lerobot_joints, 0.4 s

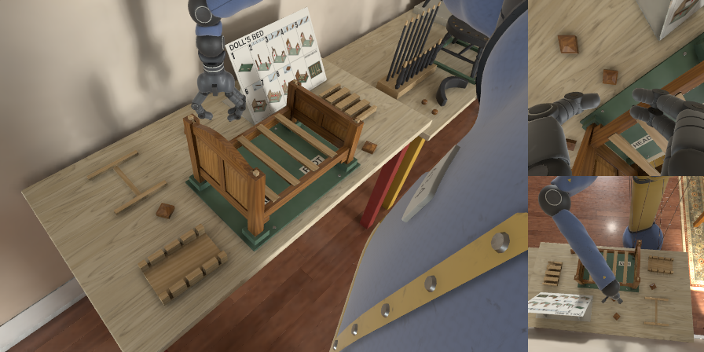R joints 79 61 -111 83 -61 -2 -94, 703 -610 899, -3 -1 -100, -89 -45 3, 47, tips 0 -36 162, 15 33 160, -15 33 160. Torso joints 945. Base. Camera 206 165 1694, 26 -59 -77, -91 -42 2
{"j1.pos": 79.1, "j2.pos": 61.5, "j3.pos": -110.6, "j4.pos": 83.0, "j5.pos": -61.3, "j6.pos": -1.9, "j7.pos": -94.4, "grip.pos": 31, "thumb_x.pos": 0.0, "thumb_y.pos": -35.9, "thumb_z.pos": 161.8, "index_x.pos": 15.2, "index_y.pos": 33.3, "index_z.pos": 159.9, "middle_x.pos": -15.2, "middle_y.pos": 33.4, "middle_z.pos": 160.0, "t1.pos": 944.8, "forward.pos": 0.0, "left.pos": 0.0, "turn_left.pos": 0.0}

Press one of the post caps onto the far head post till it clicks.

{"j1.pos": 74.2, "j2.pos": 57.6, "j3.pos": -111.0, "j4.pos": 76.4, "j5.pos": -55.9, "j6.pos": -0.8, "j7.pos": -92.7, "grip.pos": 32, "thumb_x.pos": 0.0, "thumb_y.pos": -36.3, "thumb_z.pos": 159.5, "index_x.pos": 15.2, "index_y.pos": 35.2, "index_z.pos": 159.9, "middle_x.pos": -15.2, "middle_y.pos": 35.2, "middle_z.pos": 160.0, "t1.pos": 947.6, "forward.pos": 0.0, "left.pos": 0.0, "turn_left.pos": 0.0}
